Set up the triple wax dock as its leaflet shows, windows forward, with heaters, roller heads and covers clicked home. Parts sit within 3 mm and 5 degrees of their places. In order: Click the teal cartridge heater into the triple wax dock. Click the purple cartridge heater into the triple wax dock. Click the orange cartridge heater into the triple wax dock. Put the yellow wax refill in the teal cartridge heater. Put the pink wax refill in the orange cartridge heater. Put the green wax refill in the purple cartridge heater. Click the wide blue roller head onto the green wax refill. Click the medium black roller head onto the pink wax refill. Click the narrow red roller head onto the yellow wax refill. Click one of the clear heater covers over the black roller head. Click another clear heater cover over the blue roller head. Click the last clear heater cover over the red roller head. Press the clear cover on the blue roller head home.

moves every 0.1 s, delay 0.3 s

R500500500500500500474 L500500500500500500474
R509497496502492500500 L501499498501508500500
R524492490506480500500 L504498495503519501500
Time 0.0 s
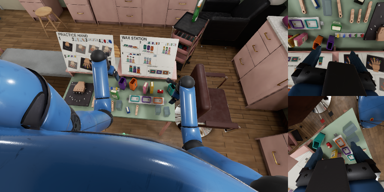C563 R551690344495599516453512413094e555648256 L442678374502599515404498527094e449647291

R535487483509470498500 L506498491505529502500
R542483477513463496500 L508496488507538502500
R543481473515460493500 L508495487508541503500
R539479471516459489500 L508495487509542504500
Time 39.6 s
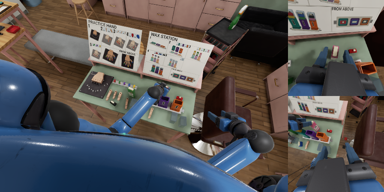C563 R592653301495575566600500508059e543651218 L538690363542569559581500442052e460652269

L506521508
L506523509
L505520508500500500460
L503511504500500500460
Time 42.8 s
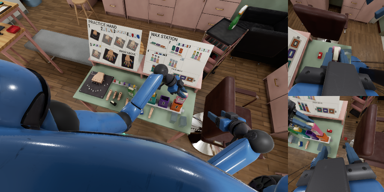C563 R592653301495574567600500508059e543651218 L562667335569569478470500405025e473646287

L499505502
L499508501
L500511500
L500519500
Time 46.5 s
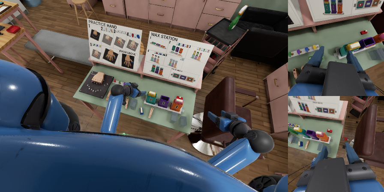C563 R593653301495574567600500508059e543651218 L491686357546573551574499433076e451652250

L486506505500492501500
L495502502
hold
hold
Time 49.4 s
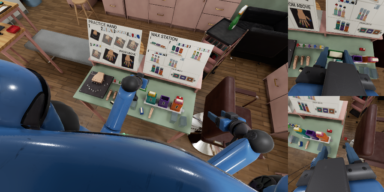C563 R592653301495575567600500508059e543651218 L502658357525574562593500463049e452652260

L549519483500497499500
L534523488500498499500
L518523494
L506515498
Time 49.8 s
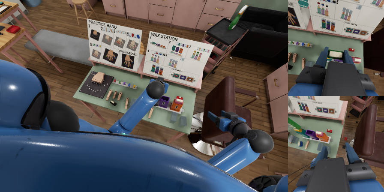C563 R592653301495575566600500508059e543651218 L527658349521574564595501468049e460652267

L500505499
hold
hold
hold
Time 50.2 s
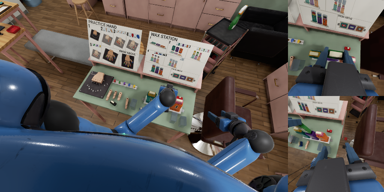C563 R592653301495574567600500508059e543651218 L538667346520574564595500470049e463652268

hold
L500502500
L500505500
L500508500
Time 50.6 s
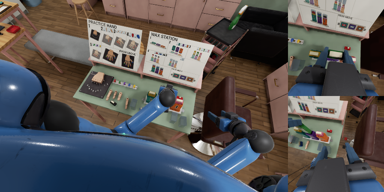C563 R592653301495574567600500508059e543651218 L537667346520574564595500470049e463652267

L500511499
L500519499
L500526500
L500531500
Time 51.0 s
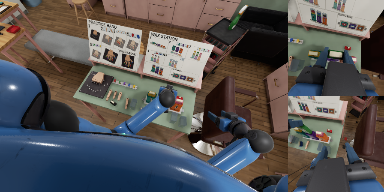C563 R592653301495574567600500508059e543651218 L538669346520574564595500470049e462652267

L499532499
L499528499
L500523499500500500500
L500516499
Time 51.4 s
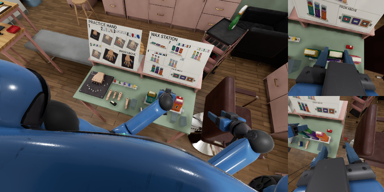C563 R592653301495574567600500508059e543651218 L538680346520574564595500470049e460652266

L500510500
L500505500
hold
hold
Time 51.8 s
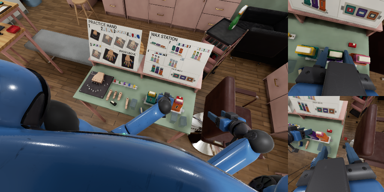C563 R592653301495574567600500508059e543651218 L538691345520574564595500470049e459652265

L499501500500500500515
hold
L500501500
hold
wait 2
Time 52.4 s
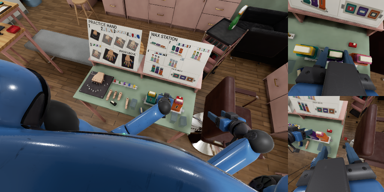C563 R592653301495574567600500508059e543651218 L538692346520574565595500470049e458652265

L498493497
L496480492500498500500
L486478485499495500480
L471488479499491501500
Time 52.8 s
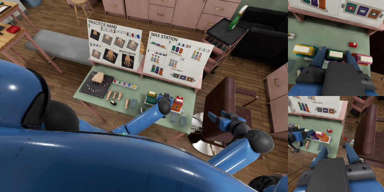C563 R592653301495575567600500508059e543651218 L538693346520574564595500470064e458652265

L460503478499488501500
L455518482499488500500
L454528484499489500500
L456531486499490500500
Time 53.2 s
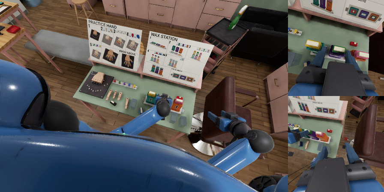C563 R592653301495574567600500508059e543651218 L531686339515574565597500477064e453652261

L458532487499490500500
L460533488499489500500
L466531491499490501500
L477526495499492501500
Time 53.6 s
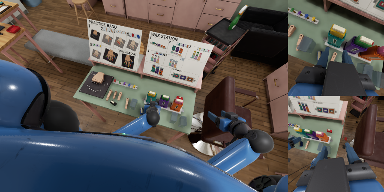C563 R593653301495574567600500508059e543651218 L511696332504576565600500494044e440651254

L487517498499494500500
L496507500
hold
hold
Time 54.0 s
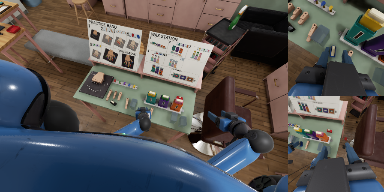C563 R593653301495574567600500508059e543651218 L496710328494576564600500509044e433649249

L500499500
hold
hold
hold
L500499501
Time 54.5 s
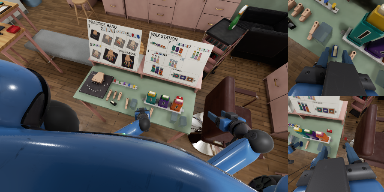C563 R592653301495574567600500508059e543651218 L495712328493577564599500511044e433649249

hold
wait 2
L499512504
L498523508
L499526509
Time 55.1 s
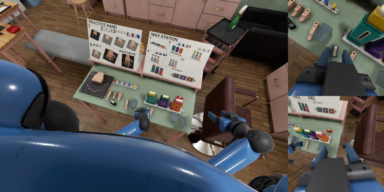C563 R592653301495574567600500508059e543651218 L495711328493577564599500511044e433649249

L499523508500500500460
L499514504500500500460
L499504501500500500460
hold
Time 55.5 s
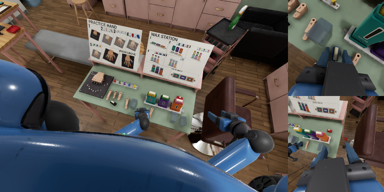C563 R592653301495574567600500508059e543651218 L495721331492577564599500512044e437650250

hold
L500500499500500500467
hold
L500500500
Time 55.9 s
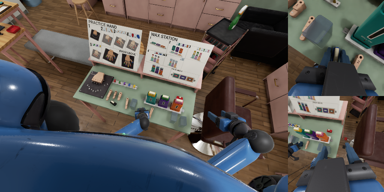C563 R592653301495574567600500508059e543651218 L494723332492577564599500512026e438651251

L501497500500501500500
L502484501500503500500
L505470502500507500500
L510460503500515500500
L516455505500523500500
